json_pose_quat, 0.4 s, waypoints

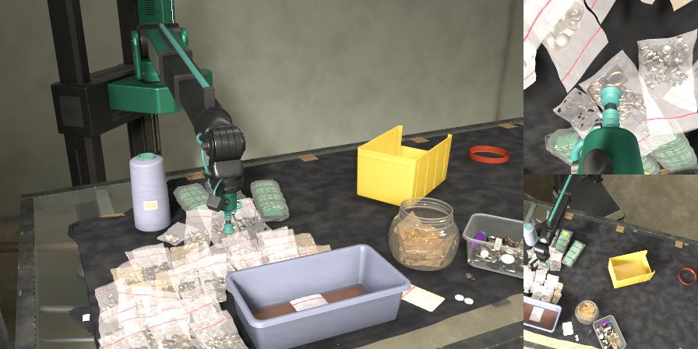R 634 -677 24, 0 0 -100, -90 -44 0, 40. Camera 1104 -1575 558, -37 85 -37, 92 39 -2
{"arm": {"position": [0.634, -0.677, 0.024], "rotation": [0.001, 0.847, -0.531, -0.002], "gripper": 0.040}}

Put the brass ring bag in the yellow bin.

{"arm": {"position": [0.635, -0.677, 0.014], "rotation": [0.002, 0.847, -0.531, -0.001], "gripper": 0.000}}
